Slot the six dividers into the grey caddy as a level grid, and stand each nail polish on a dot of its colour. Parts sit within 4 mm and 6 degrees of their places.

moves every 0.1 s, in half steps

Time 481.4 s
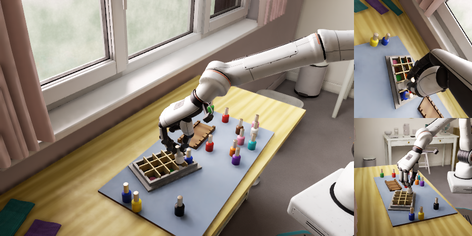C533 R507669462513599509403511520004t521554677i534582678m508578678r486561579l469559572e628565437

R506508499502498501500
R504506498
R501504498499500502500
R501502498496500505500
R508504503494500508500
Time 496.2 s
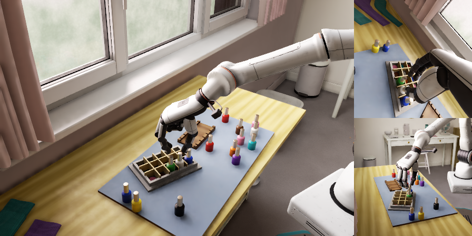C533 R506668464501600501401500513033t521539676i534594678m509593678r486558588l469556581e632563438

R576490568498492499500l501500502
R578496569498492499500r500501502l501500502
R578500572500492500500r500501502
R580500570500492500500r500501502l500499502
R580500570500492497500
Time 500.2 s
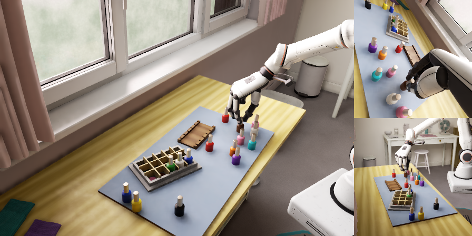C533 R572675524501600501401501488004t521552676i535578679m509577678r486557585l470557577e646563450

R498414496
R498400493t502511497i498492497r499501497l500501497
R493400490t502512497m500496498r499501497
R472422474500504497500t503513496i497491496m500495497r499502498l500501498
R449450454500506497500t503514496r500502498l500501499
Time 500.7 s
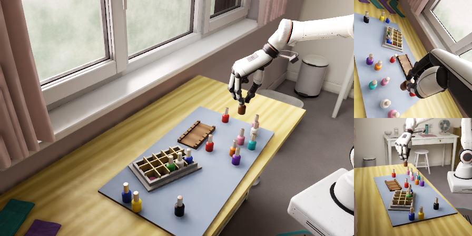C533 R569652521501600501401501489004t521552677i534577678m509576677r486559580l469559573e650561441

R432476438502508497500i498491497r500502499
R425492430502508497500r500502499
R421498425502508497500
R423500426503508500500
R423500426503508500500
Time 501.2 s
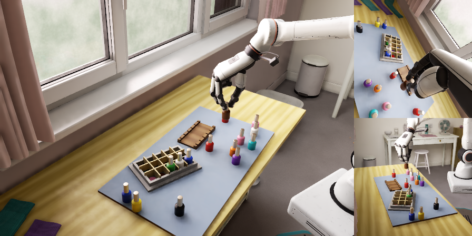C533 R549649503505600503400505497004t521552677i535578679m509576677r486561579l469560572e651560436

R422500428503508500500
R422498428503510500500
R423500429503510500500
R422498428503508500500
R422500428503508500500
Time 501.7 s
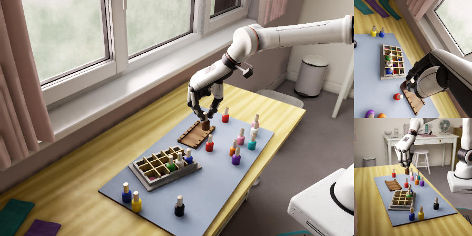C533 R527649484509599506401509506004t521552677i535578679m509576677r486561579l469560572e646561437

R422498428503508500500
R420500427503508500500
R422498431503508500500
R422500428503508500500
R423498429503508500500
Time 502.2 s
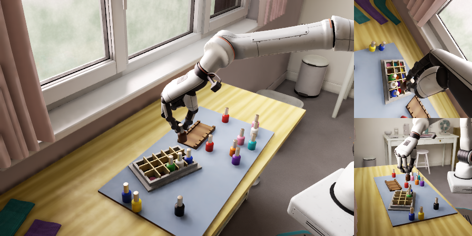C533 R506649464512599508402511514004t521552677i535578679m509576677r486561579l469560572e632564437

R425504430503508500500
R440530447503508500500
R459560464
R480574483
R495570494500500503500
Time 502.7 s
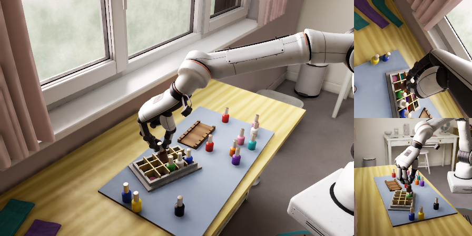C533 R491660452514599509403512519004t521552677i535578679m509576677r486561579l469560572e617569435

R503554500
R503534500
R503514502t504514496i497490497m499496499
R503504502t503510497i497492497m500498500
hold
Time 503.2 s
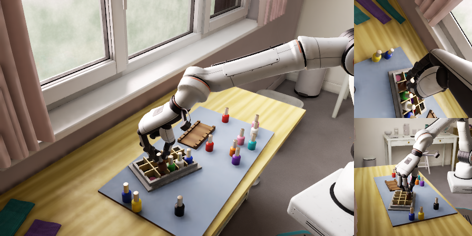C533 R491669452513599509403511519004t521552677i535578679m509576678r486561579l469560572e615570435

R503498500t503510497m500498499
hold
R503502500
R503508500
R500508497
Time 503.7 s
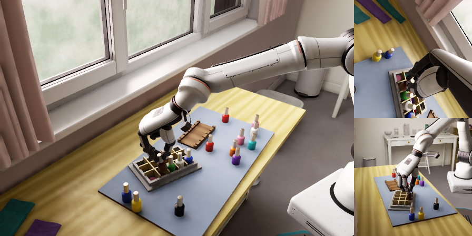C533 R491670452513599509403511519004t521552677i534578679m509576677r486561579l469560572e615570435

R497504498499500502500
R500502500496500505500
R508504506493500510500
R511504508493500512500
R510504510494502511500t503511497i498491497
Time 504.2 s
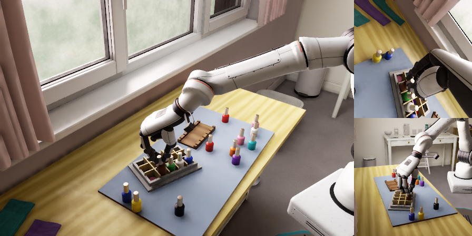C533 R491671452508600506402506519004t521552677i534578679m509576677r486561579l469560572e617569436

R507504508494502508500
R507506508495500506500t503510497
R506506505497500508500
R506508502
R504510501499500502500
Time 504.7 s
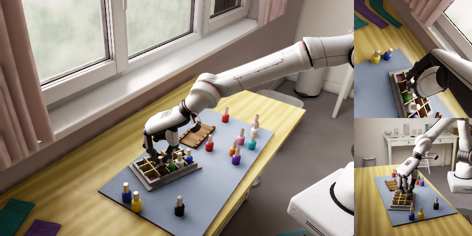C533 R492674453501600502402501520004t521552677i535578679m509576678r486561579l469560572e620568437

R503512500
R504510498499500502500
R504508498
R503506500
hold
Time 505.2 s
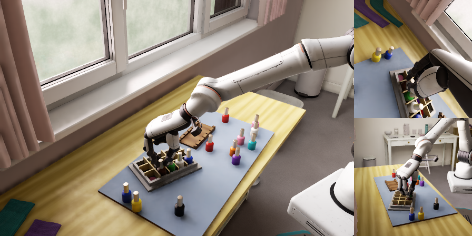C533 R492676453501600501402500519004t521552677i534578679m509576677r486561579l469560572e619568437

R503502500t503511497
Rt503513496i497490496
Rt503514496m500497499
R502498501
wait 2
R503498500
Rt503511497i498492497m500498499
R503500500500498500500t501504499i499497499m500499500
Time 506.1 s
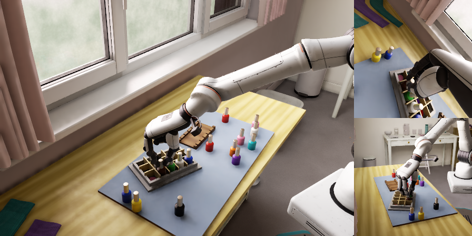C533 R492676453501600501402501519004t521552677i534578679m509576678r486561579l469560572e619568437

R503502500500494500500t500499500i500501500m500501500
R503502500500494500500t500499500i500501500m500502500
R503502500500496500500t500498500i500502500m500503500
R503498500t500498500i500502500m500503500
R502492501t500495500i500507500m500508500r500499502l500499502
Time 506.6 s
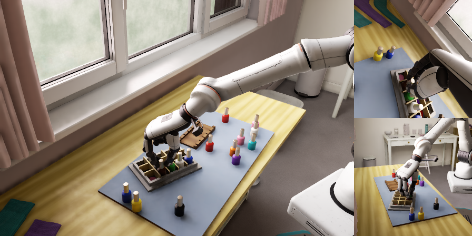C533 R492677453501600501401501516010t521549677i534581679m509579678r486561579l469560572e619568438

R502476501t500490499i499512499m500513500l500500504
R508460503500498500500t500489499i499512499m500513500r500497508l500498505
R531454519t500494500r500498506l501497508
R557458538i500503500
R579472552497498500500r500500503l501500504
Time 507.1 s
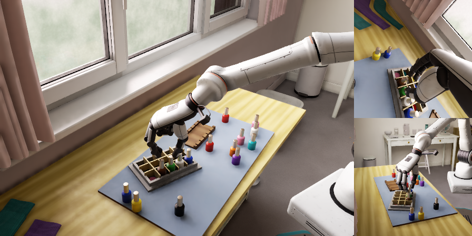C533 R498668457501600502401500515034t521538677i533594678m509594677r486558587l469556581e627565438

R591486559r500500503l501500503
R596496563498498499500t500501500r500500503
R596500563r500500503
R596502563501498498500r500500503l500499501
R594500564
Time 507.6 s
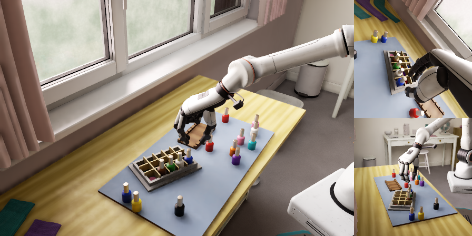C533 R523666474499600501401499513033t521539677i533594678m509594677r486558592l470556584e645561436

R594500564500498497500r500499502
R594502564500496497500l501500500
R596504563
R594504564500498497500
R594506564
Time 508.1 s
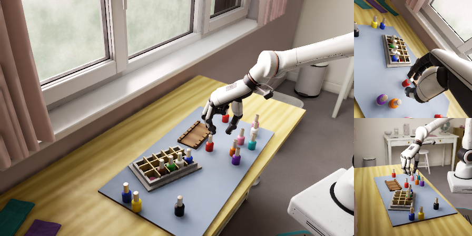C533 R548667491499600500401499511033t521539677i533594678m509594677r486557594l470555585e656560431

R593508563501498496500
R585508557
R572512547500498497500
R552514534
R531514521
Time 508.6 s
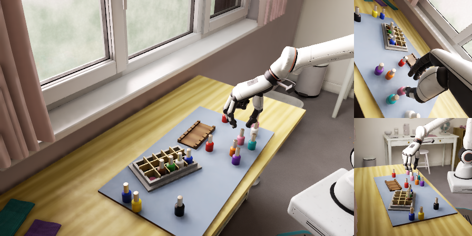C533 R568669504499600500400499509033t521539677i533594678m509594677r486557594l470555585e657560429

R514510511
hold
hold
hold
hold
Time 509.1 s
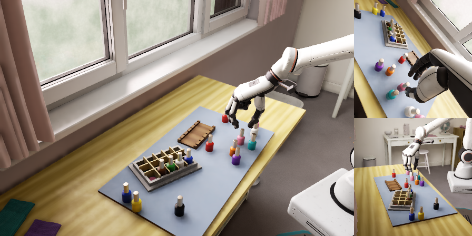C533 R570671505500600500400500509033t521539677i533594678m509594677r486557594l470555585e656560430

hold
R502498501
hold
R502500501
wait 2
R503512500t500503500i500498500m500498500
R503526500t500505500i500496500m500496500
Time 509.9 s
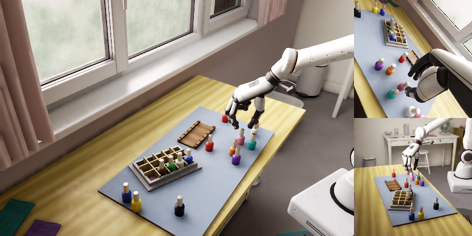C533 R570673506500600500400500509031t521541677i533593678m509593677r486557594l470555585e656560431

R502534501t500505500i500496500
R502532501t500504500i500496500m500496500
R503522500t500504500i500496500m500496500
R500510500t500504500i500496500m500496500
Rt500504500i500495500m500496500
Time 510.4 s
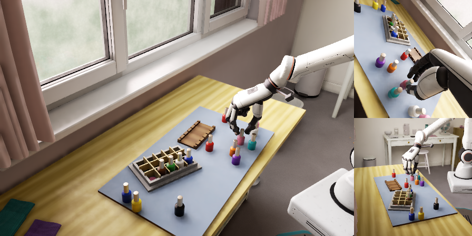C533 R570679506500600500400500509017t521548677i533586678m509586677r486557594l470555585e653560434

R501500498t500504500i500495500m500496500
Rt500504500i500495500m500496500
Rt500505500i500495500m500496500
Rt500500499i500495500m500496500
Rt500499500i500500499m500496501
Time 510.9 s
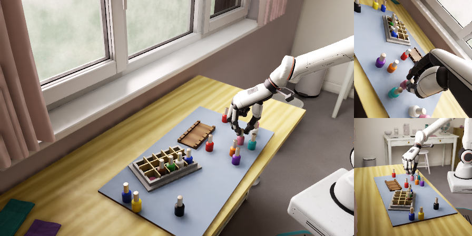C533 R570679506500600500400500509009t521550677i534580679m509580678r486557594l470555585e653560434

Ri500501499m500496500
Rm500495500
Rt501502499m500499499
Rt501507498i499498500m500499499r500500498l500500499
Rt501508498i499497500m500499499r500500496l501500496
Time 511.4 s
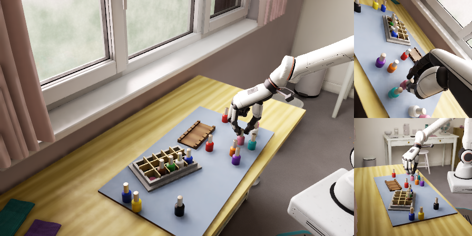C533 R570679506500600500400500509007t522552676i534582678m509577678r486557593l470555584e653560434

Rt500507498i499496499m500498499r500500496
Rt500507498i499495498m500497498r500500496l501501496
Rt500508498i499494498m500496498r500500496l501501496
Rm500497499r500500496
Rr500501496l500501497
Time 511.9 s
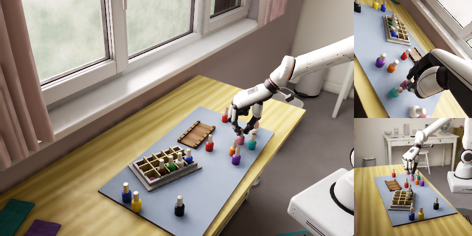C533 R570679506500600500400500509005t521553676i534581678m509576677r486557586l471556578e653560434

Rr500501496l500501497
R502496501t501509497i499494498m500496498r499501496l500501497
R500482500r499501496l500501497
R500464497m500496499
R495436494t501509497i498493498r500502498l500501498
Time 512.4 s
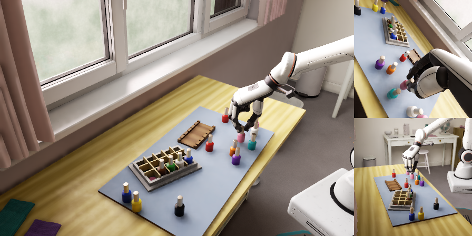C533 R570674505500600500400500509004t521553676i534581678m509576677r486558581l469558573e655560432

R486416489l500501499
R472408481t502511497i498492498m499496498r500502499
R457410470t502513496i499492497r499502499
R443422459500502500500m500496498
R433436452
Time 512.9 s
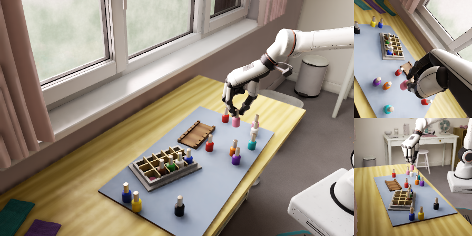C533 R559651498501600501401500510003t521554676i534581678m509575677r486561579l469559572e661561425

R424450448500502500500
R420462444499504502500
R415472440
R416482442499502502500
R415488440499502502500
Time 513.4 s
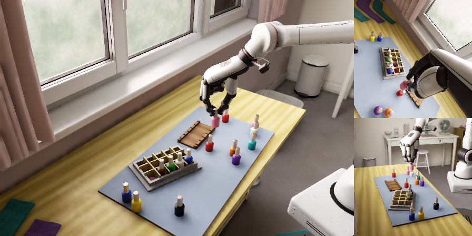C533 R536643482502600501401502513003t521554676i535581678m509575677r485561579l469559572e658560430

R415494440499504502500
R415496440499504504500
R413498439
R415498440499502504500t502512497i497491497
R415500440500504503500
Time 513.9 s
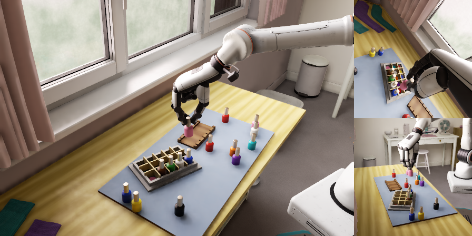C533 R512642466501600501401501516003t521554676i534581678m509575677r485561579l469559572e645561435

R415500440
R414502442499502502500
R415512443498504503500
R424530448
R443560459500502503500
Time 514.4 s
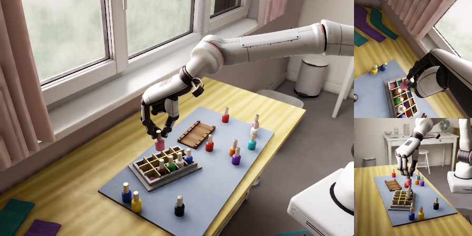C533 R489647450501600501402501519003t521554676i534581678m509575677r485561579l469559572e626565436

R462584474
R481588488
R492578497
R499558502
R503538502
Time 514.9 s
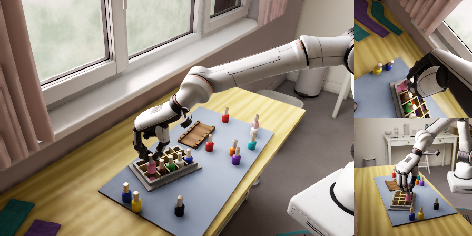C533 R485667447501600501402501519003t521554676i534581678m509575677r485561579l469559572e617569436

R505516504i498490496m500498499
R503504502
hold
hold
R503500500
R504504501
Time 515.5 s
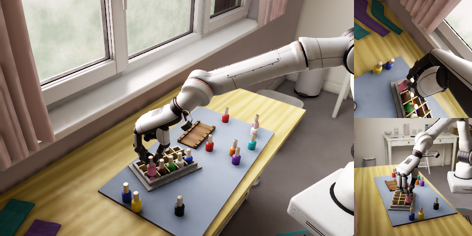C533 R485669447500600501402500519003t521554676i534581678m509575677r485561579l469559572e616569436

R504508501499500502500
R503506502
R504504501
R503502500
R502504501
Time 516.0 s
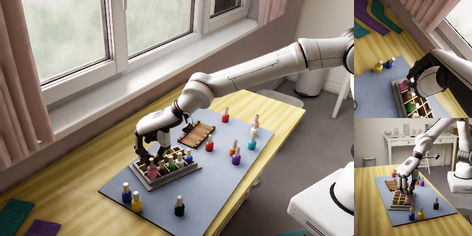C533 R485671447500600500402500519003t521554676i534581678m509575677r485561579l469559572e616569436

R502506504
R504506508
R504506505
R503508502
R503510500
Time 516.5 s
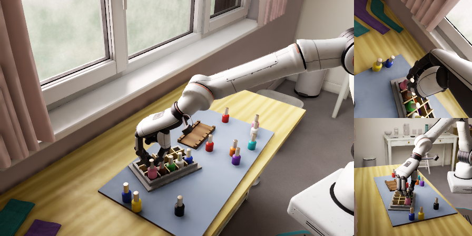C533 R485673449500600500402500519003t521554676i534581678m509575677r485561579l469559572e615570436

R501510498
R501510498
R501510498
R503508500
R503508500
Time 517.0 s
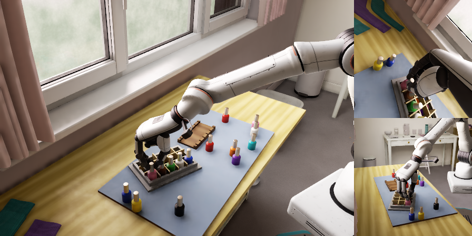C533 R485676448500600500402500519003t521554676i534581678m509575677r485561579l469559572e614570436

R501504498
hold
hold
hold
R503502500500498500500t501506498i499494498m500499500
R503502500500496500500t500501500i500499500m500499500
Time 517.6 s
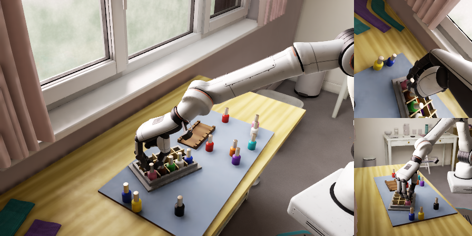C533 R485677448500600500402500518003t521553676i534581678m509575677r485561579l469559572e614570436

R502502501500496500500t500499500i500501500m500501500
R502500501500496500500t500499500i500502500m500502500
R503498500500496500500t500499500i500502500m500504500
R503492500t500498500i500503500
R503476500t500492500i500508500m500513501r500498503l500499502
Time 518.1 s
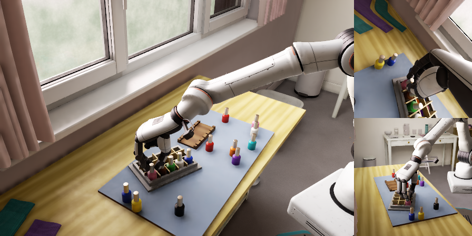C533 R485677448500600500401500515009t521551677i534584678m509578677r485561579l469559572e614570437

R506460505t501488500i499512500m500517501r500497509l501497507
R529454522i499508500m500513501r500499507l501498505
R552458544500498500500i500503500r500499504l502497505
R571472562t500499500i500499500r500500503l501498504
R582488570498498499500l501498504
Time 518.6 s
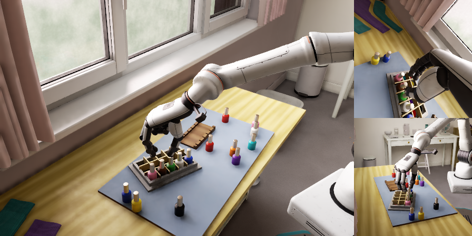C533 R495667457499600501401499514033t521539677i534594678m509593678r486558588l470555580e625566438

R587498574500496497500r500500503
R587500574r500500503l500500502
R586502572500498497500r500500503l500501502
R587502574501496498500
R586504575501496498500r500499502
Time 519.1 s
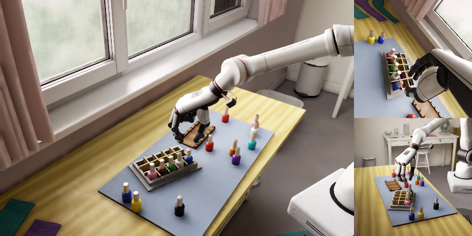C533 R518667476499600500401499511033t521539677i534593678m509593678r486558593l470555584e640562439

R584506574
R576508565500498497500
R566510555
R547514541500498497500
R529516525
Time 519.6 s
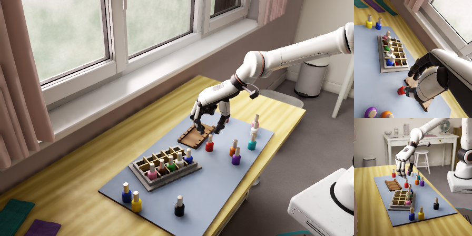C533 R536669492499600500400499510033t521539677i534593678m509594678r486557594l470555584e646561438

R513510512
R505502504501500498500
hold
hold
R501512498t500503500i500497500m500497500
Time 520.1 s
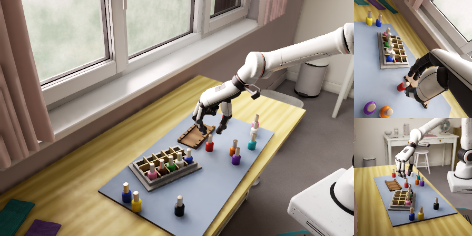C533 R538671494500600500400500509033t521539677i534593678m509594678r486557594l470555584e646561439

R503526500t500506500i500495500m500495500
R503534500i500495500m500495500
R502532501t500505500i500495500m500495500
R502522501t500505500i500495500m500495500
R501510498i500495500m500495500
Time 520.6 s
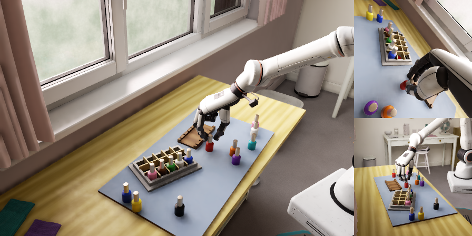C533 R538679494501600500400501509018t522547677i534586678m509586678r486557594l470555584e642562441

Rt500505500i500495500m500494500
Rt500505500i500495500m500494500
R502498501t500505500i500494500m500494500
Rt499500500i500494500m500498500
Rt500504498i499498499m500498498
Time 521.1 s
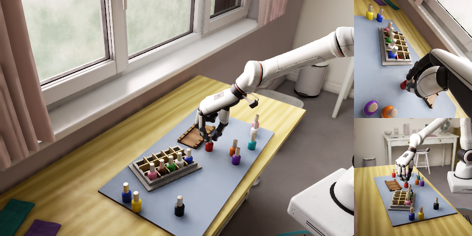C533 R538679494500600500400500509007t522551678i534579679m509579679r486557594l470555584e642562441

Rt501510496i499497498m500496497r500501497l501501498
Rt502516495i499496498m499494497r500500496l501501496
Ri499494498r500500496
Rr500500496l501501496
Ri498492497m500495498r500500496l501501497
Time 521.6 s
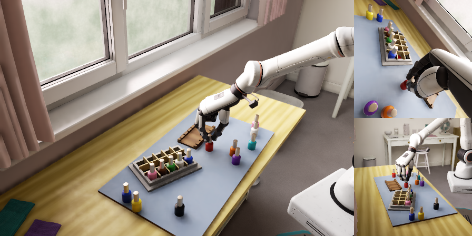C533 R538679494500600500400500509004t522554676i534580678m508578677r486557589l470556580e642562441

R503496500r500501496l501501497
R501482498t501512496r500501496l500501497
R494464495
R470448483497502498500r500501496l500501497
R446446469492506494500
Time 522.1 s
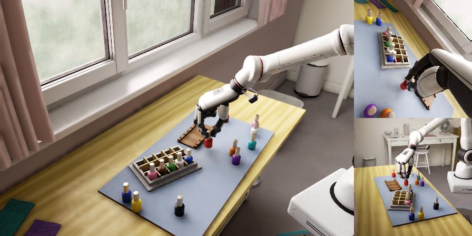C533 R535672492501600499400501510004t522554676i534580678m508578677r486558584l470558575e644561440

R423460459489508492500r499501497l500501497
R412476453489510492500
R415490456490510493500r499502498
R429498461491508496500
R452504474492504497500
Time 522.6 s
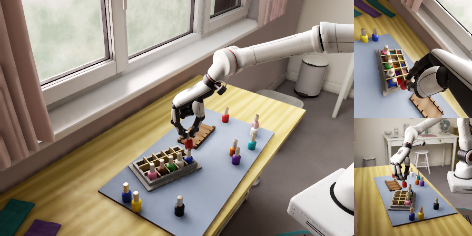C533 R514667481509599490402510518004t522554676i534580678m508578677r485560580l469559572e630565444

R472508484496502499500
R489504494
hold
hold
R503498500499502502500
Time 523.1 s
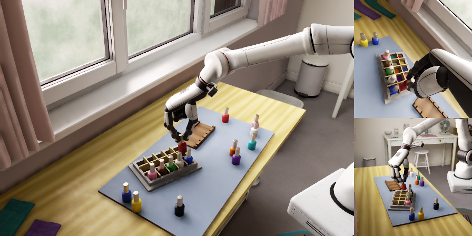C533 R510668478509599488402511518004t522554676i534580678m508578677r485560580l469559572e627566445

hold
hold
hold
R503502500
R503506500
R502508501
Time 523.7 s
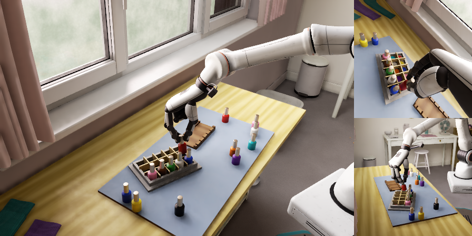C533 R510669478509599487402511519004t522554676i534580678m508578677r485560580l469559572e627566445

R499504504502500501500
R500502503505500504500
R505502496508500506500i497491496m500496498r500501499
R507504490511500508500
R507506488510500507500
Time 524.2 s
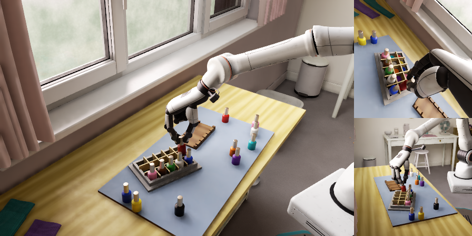C533 R510671478505600492402507519004t522554676i534580678m508578677r486561580l469559572e628565443

R504506488508500506500
R503506492509500504500
R505506494508498503500
R505508496503500502500
R503508500
